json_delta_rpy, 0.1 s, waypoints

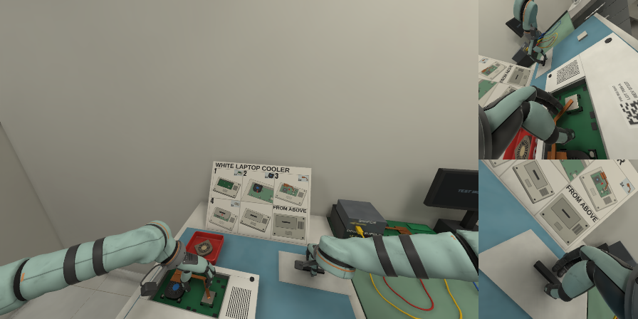R 562 -184 27, 1 0 -100, 99 -13 1, 23, tips 13 22 104, 18 58 105, 3 57 105. L 468 153 51, -2 4 -100, -38 92 4, 38, tips 13 -14 105, 18 -65 106, 4 -65 105. Base. Camera 167 8 541, 93 8 -35, 8 -100 -1

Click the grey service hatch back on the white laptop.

{"right": {"position": {"x": 0.2, "y": -0.2, "z": -1.3}, "rotation": {"roll": -0.2, "pitch": -0.5, "yaw": -0.1}, "grip": 0.32, "thumb": {"thumb_x": 0.7, "thumb_y": -2.5, "thumb_z": 0.4}, "index": {"index_x": 0.0, "index_y": 0.3, "index_z": 0.0}, "middle": {"middle_x": 0.0, "middle_y": 0.6, "middle_z": 0.0}}, "left": {"position": {"x": 2.7, "y": 6.6, "z": -5.9}, "rotation": {"roll": 0.6, "pitch": 0.2, "yaw": 4.7}, "thumb": {"thumb_x": -0.3, "thumb_y": -0.1, "thumb_z": 0.0}, "index": {"index_x": 0.0, "index_y": -0.1, "index_z": 0.0}, "middle": {"middle_x": 0.0, "middle_y": 0.4, "middle_z": -0.1}}, "base": {"forward": 0.9, "left": 0.2, "turn_left": 0.0}}
